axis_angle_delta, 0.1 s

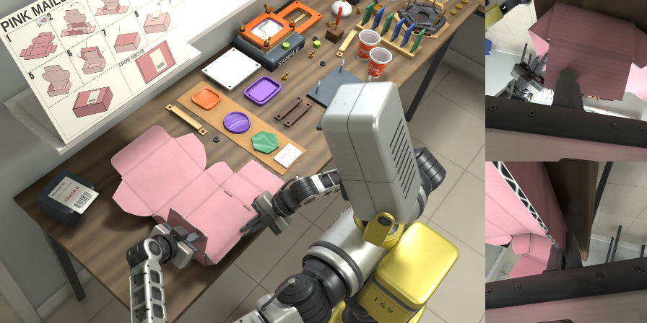R 335 32 40, 36 61 -70, -87 -4 -48, 3. L 386 185 130, 3 -74 -67, 100 3 0, 0. Base. Camera -56 622 1303, 35 -48 -80, -74 -67 8

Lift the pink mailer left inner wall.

right position: 0.0 0.0 0.0; rotation: 0.71 -0.07 0.70 0.1; gripper: 0.0
left position: -2.2 0.2 -0.2; rotation: 0.44 -0.57 0.70 2.9
base: 0.0 0.0 0.0
